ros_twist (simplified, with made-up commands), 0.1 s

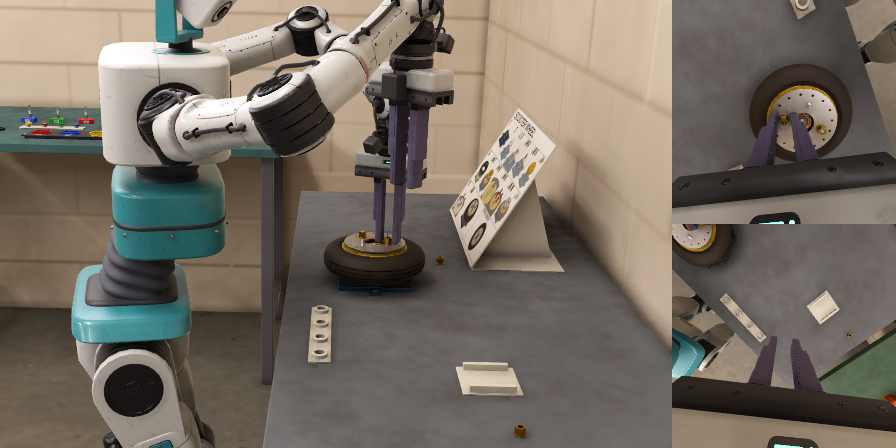R 383 -334 1151, 0 0 -100, 49 -87 0, 24. L 454 -6 948, 0 0 -100, -84 54 0, 22. Base. Camera -3 -1583 1486, 21 93 -30, 98 -21 2

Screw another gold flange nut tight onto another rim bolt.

right_twist: {linear: {x: 0.000, y: 0.000, z: 0.000}, angular: {x: 0.00, y: 0.00, z: 0.00}}
right_gripper: {position: 0.024}
left_twist: {linear: {x: -0.004, y: -0.001, z: 0.004}, angular: {x: 0.04, y: 0.01, z: 1.12}}
left_gripper: {position: 0.000}
cmd_vel: {linear: {x: 0.000, y: 0.000}, angular: {z: 0.00}}
